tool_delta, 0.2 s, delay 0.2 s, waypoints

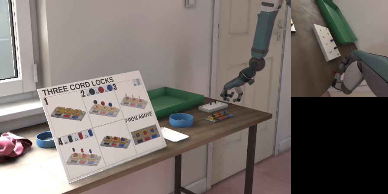R 428 549 1898, 6 99 14, -91 0 41, 7, tips 18 31 107, 18 62 108, 6 44 74. Base. Camera 563, 0 27 96, 100 0 0

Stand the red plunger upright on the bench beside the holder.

R503502513500501501499t500499500i500499500m500500501 B500500499
